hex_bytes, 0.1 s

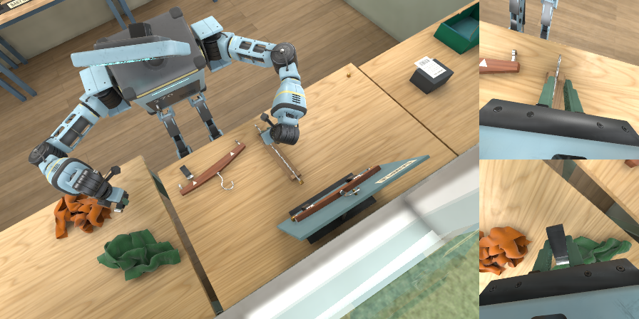R -577 953 303, 0 100 0, 98 0 -20, 26. L -3 996 607, -34 76 55, 85 -1 53, 19. Base. Camera 1074, -11 90 43, 99 12 0

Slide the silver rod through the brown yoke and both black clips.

800800800800800800FDD7BC7F185D800800800D42800800800
